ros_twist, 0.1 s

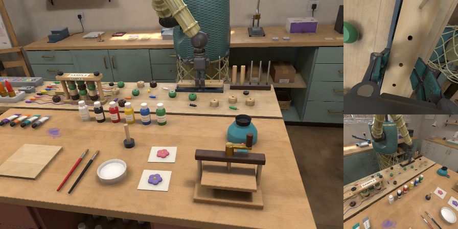R 546 -45 885, -4 2 -100, -99 16 4, 56. Base. Camera 1854 -112 1467, -86 -7 -51, -4 100 -7

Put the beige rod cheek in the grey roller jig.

twist: {linear: {x: 0.008, y: -0.020, z: -0.014}, angular: {x: 0.09, y: 0.15, z: 0.04}}
gripper: {position: 0.046}
cmd_vel: {linear: {x: 0.000, y: 0.000}, angular: {z: 0.00}}
